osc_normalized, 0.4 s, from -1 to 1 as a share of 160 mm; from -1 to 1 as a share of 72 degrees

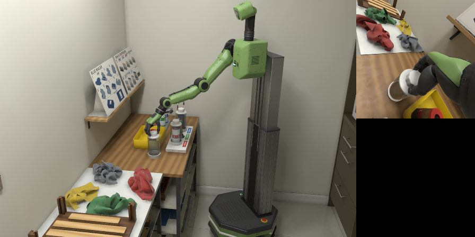R 687 -64 170, 0 0 -100, 98 20 0, 44, tips 15 16 124, 24 75 125, 6 75 125, -10 44 55. Base. Camera 1221 2078 1141, -29 -88 -37, -95 32 -1

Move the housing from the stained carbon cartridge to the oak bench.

[-0.119, -0.084, 0.300, 0.001, 0.000, -0.010, -0.44, -0.001, -0.096, -0.001, 0.000, 0.097, 0.000, 0.000, 0.094, 0.000, 0.000, -0.010, 0.028, 0.000, 0.000, 0.000]
